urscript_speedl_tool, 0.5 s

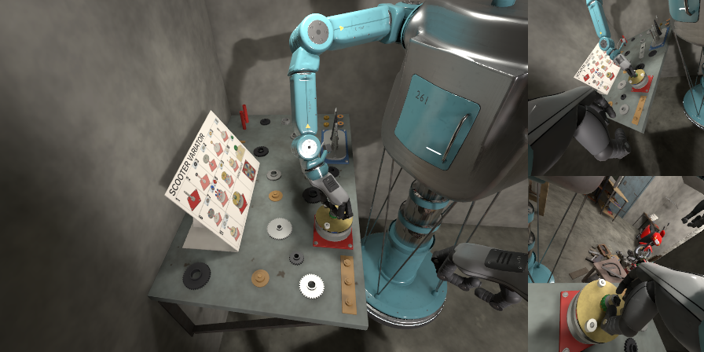R 131 654 505, 1 100 0, 58 -1 -82, 15, tips 17 26 107, 17 68 108, 7 43 74. L 269 474 193, 0 100 0, 71 0 -70, 14, tips 17 -27 106, 17 -68 108, 6 -44 74. Base. Camera 757, -8 69 72, 99 12 0

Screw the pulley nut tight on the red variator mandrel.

speedl(in_tool([0.002, 0.002, -0.001, 0.01, 0.01, -1.38]), a=5) # right
rq_move(215) # right
set_thumb([0.000, 0.000, 0.000]) # right
set_index([0.000, 0.000, 0.000]) # right
set_middle([0.000, 0.000, 0.000]) # right
speedl(in_tool([0.000, 0.000, 0.000, 0.00, 0.00, 0.00]), a=5) # left
rq_move(216) # left
set_thumb([0.000, 0.000, 0.000]) # left
set_index([0.000, 0.000, 0.000]) # left
set_middle([0.000, 0.000, 0.000]) # left
set_base([0.000, 0.000, 0.000])
